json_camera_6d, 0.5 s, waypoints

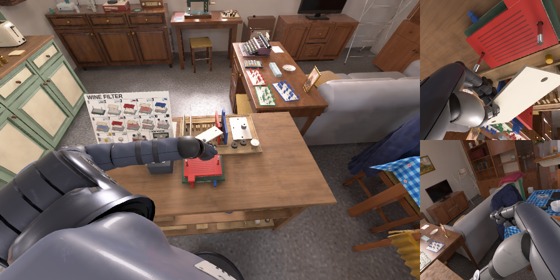R 575 168 144, -17 -36 92, 93 -37 2, 96, tips 15 -12 123, 21 106 124, 4 106 125, -13 107 122, -28 104 102. L -22 12 745, 8 -51 86, -43 -79 -43, 0, tips 15 -39 124, 24 -53 126, 7 -54 125, -10 -42 56, -22 -42 51. Base. Head 35 51. Camera 783, 0 -63 -78
{"right": {"position": [0.575, 0.168, 0.144], "rotation": [-0.334, -0.853, -0.400, 0.927, -0.374, 0.024], "gripper": 0.096, "thumb": [0.015, -0.012, 0.123], "index": [0.021, 0.106, 0.124], "middle": [0.004, 0.106, 0.125], "ring": [-0.013, 0.107, 0.122], "little": [-0.028, 0.104, 0.102]}, "left": {"position": [-0.022, 0.012, 0.745], "rotation": [-0.900, 0.332, 0.283, -0.428, -0.795, -0.430], "gripper": 0.000, "thumb": [0.015, -0.039, 0.124], "index": [0.024, -0.053, 0.126], "middle": [0.007, -0.054, 0.125], "ring": [-0.010, -0.042, 0.056], "little": [-0.022, -0.042, 0.051]}, "base": [0.000, 0.000, 0.000], "head": [0.605, 0.887]}

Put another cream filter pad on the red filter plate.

{"right": {"position": [0.575, 0.168, 0.144], "rotation": [-0.334, -0.853, -0.400, 0.927, -0.374, 0.023], "gripper": 0.096, "thumb": [0.015, -0.012, 0.123], "index": [0.021, 0.106, 0.124], "middle": [0.004, 0.106, 0.125], "ring": [-0.013, 0.107, 0.122], "little": [-0.028, 0.104, 0.102]}, "left": {"position": [-0.034, 0.103, 0.740], "rotation": [-0.937, -0.225, 0.267, -0.014, -0.739, -0.673], "gripper": 0.000, "thumb": [0.017, -0.053, 0.119], "index": [0.022, -0.046, 0.123], "middle": [0.006, -0.048, 0.122], "ring": [-0.010, -0.043, 0.056], "little": [-0.021, -0.041, 0.051]}, "base": [0.000, 0.000, 0.000], "head": [0.604, 0.887]}
